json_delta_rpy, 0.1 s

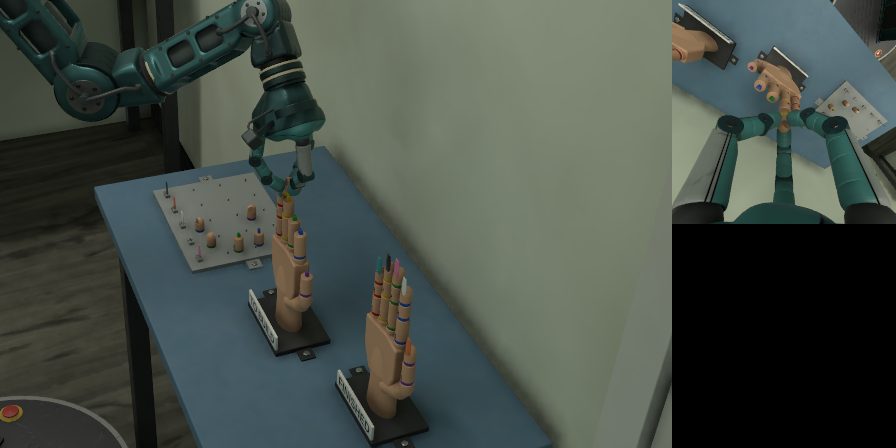R 545 69 258, 3 1 -100, -72 70 -1, 8, tips 0 -12 150, 11 6 150, -11 6 150. Base. Camera 905 -1133 1088, -19 79 -58, 96 27 5

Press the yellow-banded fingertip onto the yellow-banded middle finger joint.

{"arm": {"position": {"x": 0.2, "y": 0.1, "z": -1.5}, "rotation": {"roll": 0.1, "pitch": -0.2, "yaw": 0.3}, "grip": 0.32}}
